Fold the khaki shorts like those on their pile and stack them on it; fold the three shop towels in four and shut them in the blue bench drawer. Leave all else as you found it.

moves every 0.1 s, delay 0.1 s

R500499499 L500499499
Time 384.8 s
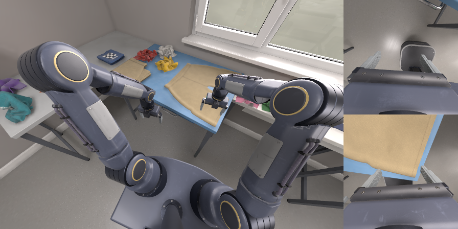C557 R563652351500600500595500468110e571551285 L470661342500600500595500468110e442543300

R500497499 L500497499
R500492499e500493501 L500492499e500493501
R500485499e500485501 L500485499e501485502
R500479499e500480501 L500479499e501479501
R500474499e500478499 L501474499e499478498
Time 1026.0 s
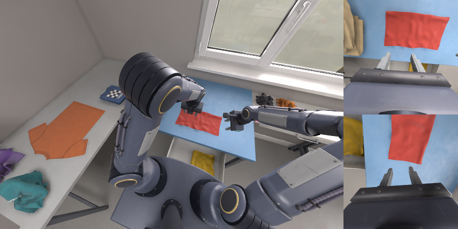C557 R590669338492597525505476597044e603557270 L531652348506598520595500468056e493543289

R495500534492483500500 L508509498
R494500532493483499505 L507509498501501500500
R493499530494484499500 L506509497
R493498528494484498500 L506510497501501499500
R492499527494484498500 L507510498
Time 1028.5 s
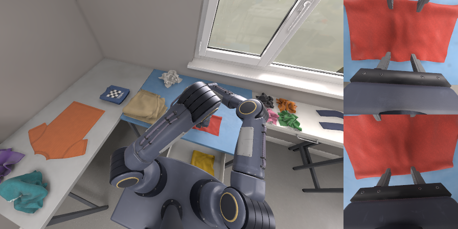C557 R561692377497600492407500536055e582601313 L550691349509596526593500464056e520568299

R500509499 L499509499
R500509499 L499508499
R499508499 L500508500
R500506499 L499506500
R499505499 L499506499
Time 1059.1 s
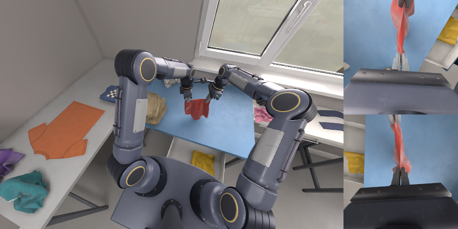C557 R559653372478598502509500600003e588572297 L529653373515599498491500400003e476556321

R495501494500514501500 L496501510501513502500
R495500494501514501500 L497501511501514502500
R495501494501513501500 L498501510501513501500
R497500496500508501500 L499501506500508501500
hold
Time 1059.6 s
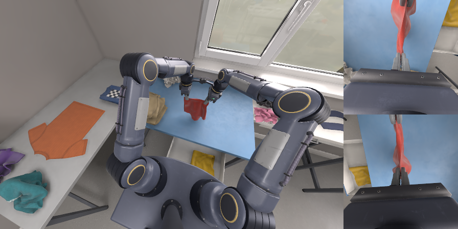C557 R557653369477597508531500595003e588567294 L528654379512599496469500405003e477560326

hold
hold
L499499499
hold
hold
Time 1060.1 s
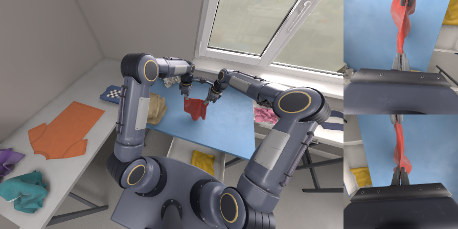C557 R557653369477597507531500595003e588568294 L528654379512599496469499405003e477561326

hold
hold
hold
hold
hold
R508493501 L507493501
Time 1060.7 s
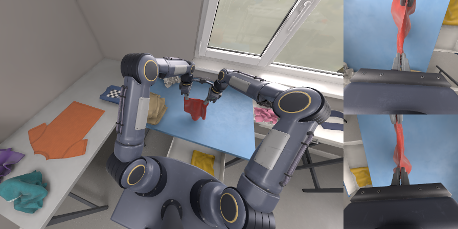C557 R557653369477597507531500595003e588568294 L528654379512599496469499405003e477561326

R515487503 L515487503
R519484504 L519484504
R519485504 L518485504
R518484504 L517485504
R518484504 L517485504
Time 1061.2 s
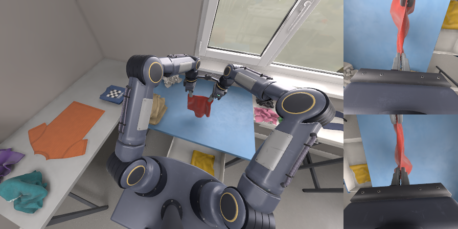C557 R565647371477597507531500595003e591568293 L536647381512599496469499405003e482563326

R518485504 L517484504501500500500
R518485504 L518485504
R518485503 L517485504
R517485503 L516486503
R510490502 L510491502
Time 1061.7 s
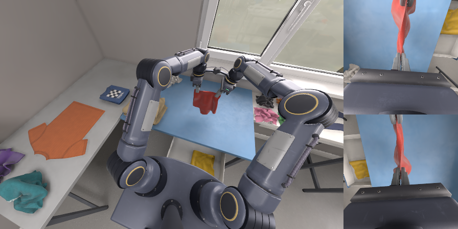C557 R574640374477597507531500595003e592568292 L545640383512599496469500405003e488566327

R503496500
hold
hold
hold
L499499499
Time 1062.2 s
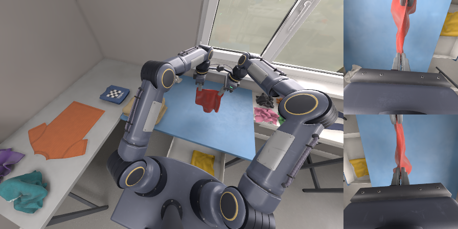C557 R576638374477597507531500595003e592569292 L548638384512599496469500405003e490567327

hold
hold
hold
hold
hold
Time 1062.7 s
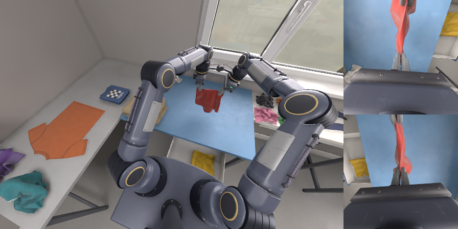C557 R576638374477597507531500595003e592569292 L548638384512599496469500405003e490567327

hold
hold
hold
hold
hold
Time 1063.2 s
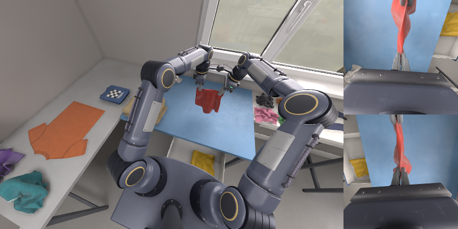C557 R576638374477597507531500595003e592569292 L548638384512599496469500405003e490567327

hold
hold
hold
hold
hold
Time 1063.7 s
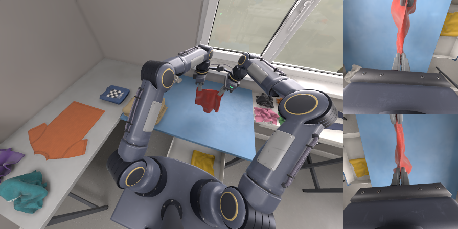C557 R576638374477597507531500595003e592569292 L548638384512599496469500405003e490567327

hold
hold
hold
hold
hold
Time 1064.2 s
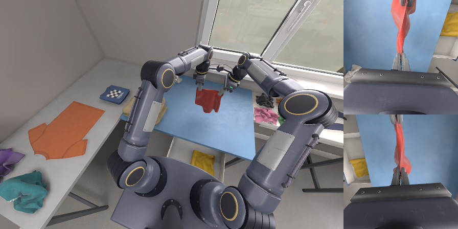C557 R576638374477597507531500595003e592569292 L548638384512599496469500405003e490567327

hold
Le507501497
Le513499493
Le516499491
Le517500491
